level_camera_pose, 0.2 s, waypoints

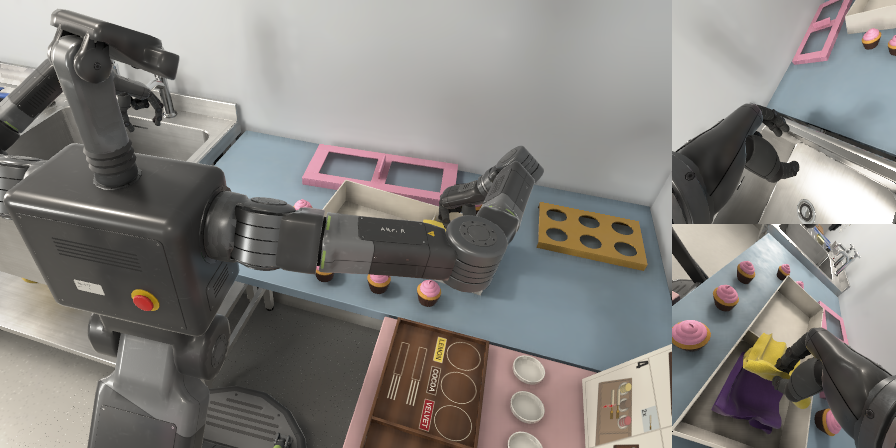R 275 765 851, -1 100 0, -90 -1 43, 0, tips 15 29 124, 23 44 123, 7 44 124, -10 43 56, -22 42 51. L -491 651 1126, 0 100 0, -81 0 -58, 50, tips 15 -15 125, 24 -79 126, 7 -80 125, -9 -40 66, -21 -39 60. Base. Camera 857, 1 66 75, 100 -1 0
R569691463499600500410499543000t500500500i500500500m500500500r500500500l500500500 L377663532500600500419500442050t500500500i500500500m500500500r500500500l500500500 B500500500

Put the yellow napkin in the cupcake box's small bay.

R574696461500600500410500543000t501506499i500499500m499498499l501499500 Lr500500499
